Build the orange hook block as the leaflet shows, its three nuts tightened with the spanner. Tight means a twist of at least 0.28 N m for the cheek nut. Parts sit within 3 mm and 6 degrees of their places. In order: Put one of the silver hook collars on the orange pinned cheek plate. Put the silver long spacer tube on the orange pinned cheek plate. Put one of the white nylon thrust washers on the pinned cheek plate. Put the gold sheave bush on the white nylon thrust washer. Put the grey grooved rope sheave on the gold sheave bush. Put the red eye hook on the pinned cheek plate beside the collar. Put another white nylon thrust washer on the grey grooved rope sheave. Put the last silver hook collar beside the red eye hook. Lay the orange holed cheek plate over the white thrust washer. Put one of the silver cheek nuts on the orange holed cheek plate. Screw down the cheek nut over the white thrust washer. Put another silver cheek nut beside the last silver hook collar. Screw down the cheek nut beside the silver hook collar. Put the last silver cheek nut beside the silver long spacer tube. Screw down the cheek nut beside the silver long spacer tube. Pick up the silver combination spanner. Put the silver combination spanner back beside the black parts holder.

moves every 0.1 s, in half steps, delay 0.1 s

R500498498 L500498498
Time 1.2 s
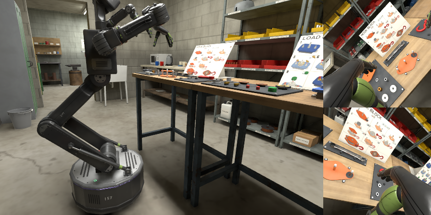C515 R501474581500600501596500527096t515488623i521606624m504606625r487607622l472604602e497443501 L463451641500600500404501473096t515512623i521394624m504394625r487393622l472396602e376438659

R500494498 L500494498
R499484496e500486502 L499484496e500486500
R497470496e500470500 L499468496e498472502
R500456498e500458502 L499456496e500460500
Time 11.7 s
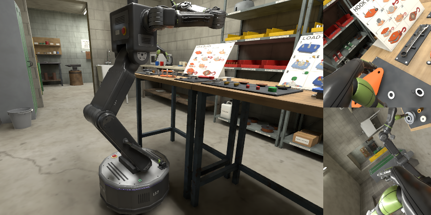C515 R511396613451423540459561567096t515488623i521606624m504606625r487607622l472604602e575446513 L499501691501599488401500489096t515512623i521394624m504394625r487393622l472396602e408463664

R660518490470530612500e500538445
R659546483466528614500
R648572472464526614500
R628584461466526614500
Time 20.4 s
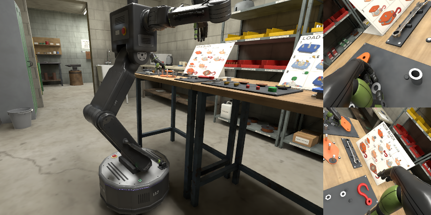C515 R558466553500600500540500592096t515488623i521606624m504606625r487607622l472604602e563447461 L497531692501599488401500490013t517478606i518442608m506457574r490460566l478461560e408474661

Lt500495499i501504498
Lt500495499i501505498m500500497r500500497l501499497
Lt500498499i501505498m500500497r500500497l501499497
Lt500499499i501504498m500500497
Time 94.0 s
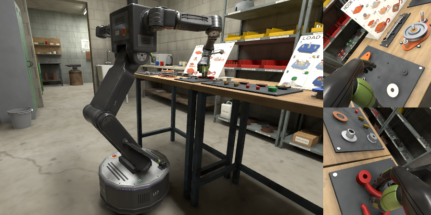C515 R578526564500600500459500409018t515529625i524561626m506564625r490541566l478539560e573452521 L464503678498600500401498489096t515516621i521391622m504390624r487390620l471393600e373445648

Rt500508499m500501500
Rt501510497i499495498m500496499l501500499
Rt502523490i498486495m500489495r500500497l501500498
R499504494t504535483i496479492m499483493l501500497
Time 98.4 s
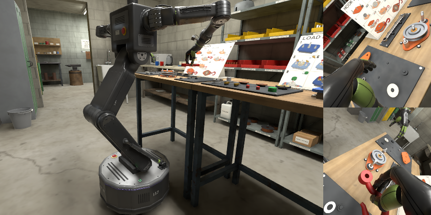C515 R553506586499600500437499577010t515534624i522559626m506560624r490543556l478542551e575441497 L464503678498600500401498489096t515516621i521391622m504390624r487390620l471393600e373444648

R482494513500536500500e497474507
R482494513500536500500e496464511
R480494513500538500500e494460517
R479494511500538500500
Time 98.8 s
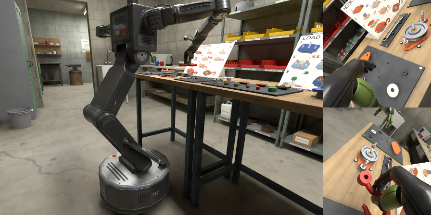C515 R549506589499600500460500592010t513534624i522559625m505561624r490543556l478542551e574435497 L464504678498600500401498489096t515516621i521391622m504390624r487390620l471393600e373444648

R479494511500536500500e495472521
R480496513500536500500e499490520
R478496515500536500500
R478494515500538500500
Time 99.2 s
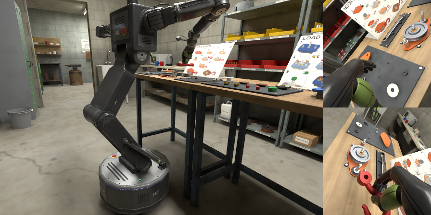C515 R545506593500600500486500599010t513534624i522559625m505561624r490543556l478542551e573429502 L464503678498600500401498489096t515516621i521391622m504390624r487390620l471393600e373444648

R478496515500538500500
R478496517500538500500
R477496520500538500500
R475496520500536500500
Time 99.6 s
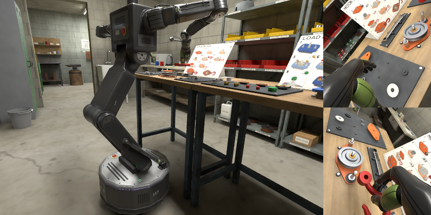C515 R541506597500600500514500599010t513534624i522559625m505561624r490543556l478542551e574432508 L464503678498600500401498489096t515516621i521391622m504390624r487390620l471393600e373444648

R475498520502534500500e494506555
R478502517502528500500e491504552
R485500508500516500500t507536482m500486493
hold
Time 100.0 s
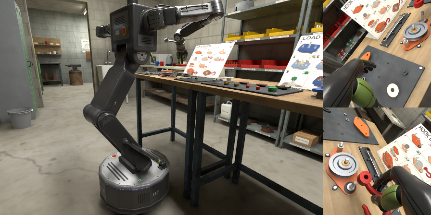C515 R536507602500600501535499593010t513534624i522559625m505561624r490543556l478542551e573434519 L464504678498600500401498489096t515516621i521391622m504390624r487390620l471393600e373444648

hold
hold
R496506501500504500500
R493514505500508500500
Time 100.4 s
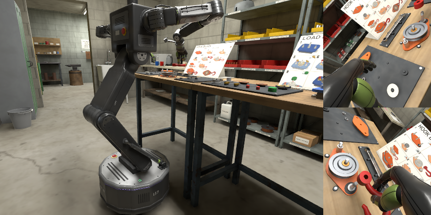C515 R535507601500600501537499593010t513534624i522558625m506561624r490543556l478542551e572434520 L464503678498600500401498489096t515516621i521391622m504390624r487390620l471393600e373444648

R492510503500506500500
hold
hold
hold
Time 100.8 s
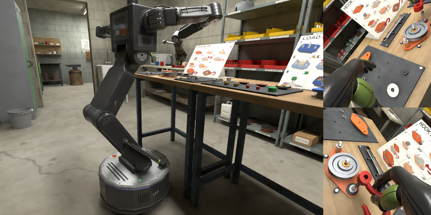C515 R534509603500600501540499592010t513534624i522558625m506560624r490543556l478542551e572436523 L464504679498600500401498489096t515516621i521391622m504390624r487390620l471393600e373445648

hold
hold
R499498496
R497500492
R495502491
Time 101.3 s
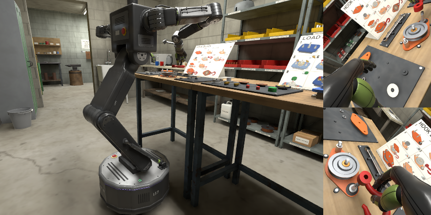C515 R534509602500600501540499592010t513534624i522558625m506561624r490543556l478542551e572436523 L464503678498600500401498489096t515516621i521391622m504390624r487390620l471393600e373445648

R494502489500498500500
R494502489
R494502489
R495504491
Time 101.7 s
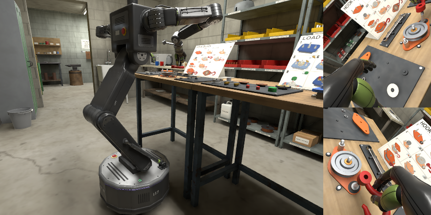C515 R533511601500600501539499592010t513534624i522558625m506560624r490543556l478542551e572437523 L464503678498600500401498489096t515516621i521391622m504390624r487390620l471393600e373445648

R497504492500498500500
R499506496
R502506500
R502506500t508536482m499485493
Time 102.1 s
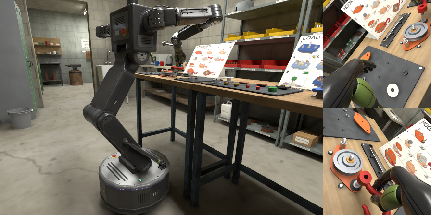C515 R533513600500600501538499592010t513534624i522558625m506560624r490543556l478542551e573439522 L464503678498600500401498489096t515516621i521391622m504390624r487390620l471393600e373445648

R500506498
R499506496
R499506496
R500508498
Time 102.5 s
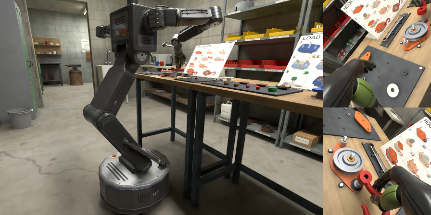C515 R533515600500600501538499592010t515534624i522559625m506560624r490543556l478542551e573441523 L464504678498600500401498489096t515516621i521391622m504390624r487390620l471393600e373445648

R500508498
R500506498
R499506496e499504504
R497508496e499502506
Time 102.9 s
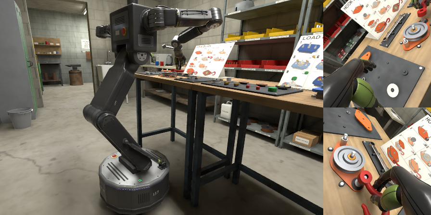C515 R533517600500600501538499592010t514534624i522558625m506560624r490543556l478542551e573443523 L464503678498600500401498489096t515516621i521391622m504390624r487390620l471393600e373445648

R497510496e499504506
R500508498e499506504
R500506498e499506504
R500506498e499506504
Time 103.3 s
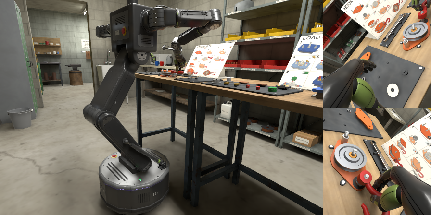C515 R533520600500600501538499592010t515534624i522559625m506560624r490543556l478542551e573444524 L464504678498600500401498489096t515516621i521391622m504390624r487390620l471393600e373445648

R500506498e499506504
R499508496e499506504
R500506498
R500508498
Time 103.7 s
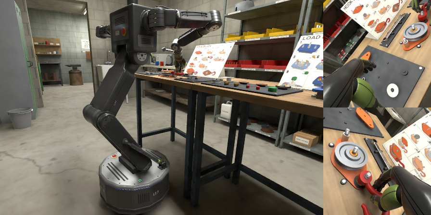C515 R533523600500600501538499592010t515534624i522559625m506560624r490543556l478542551e573446524 L464503678498600500401498489096t515516621i521391622m504390624r487390620l471393600e373444648

R499510496
hold
R499498496t506535483i498480491m499486493
hold
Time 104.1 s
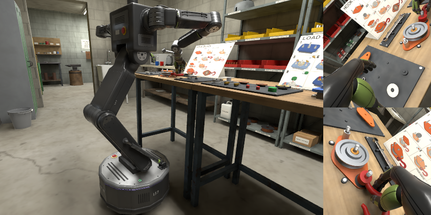C515 R533525600500600501538499592010t515534624i522559625m506560624r490543556l478542551e573447525 L464504678498600500401498489096t515516621i521391622m504390624r487390620l471393600e374444648

hold
Ll501500501
R498496498i497481492 Lt500499500i500501501m500501500r500503500
Lt500498501i501502501m501501500r500525501l501510505
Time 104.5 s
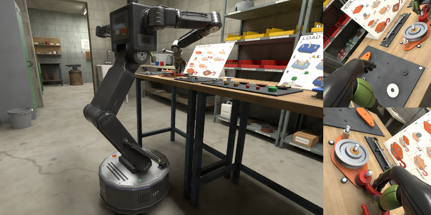C515 R533525600500600501538499592011t515534624i524558625m506560624r490543556l478542551e573447525 L464504678498600500401498489096t515516621i521391622m504390624r487390620l471393600e374444648

Li502503502m502502501r501556486l503540506
Ri495484493 Lt500498501m502503501r503564456l506564484
Lt500498501r503542447l506555458
Ll503528457
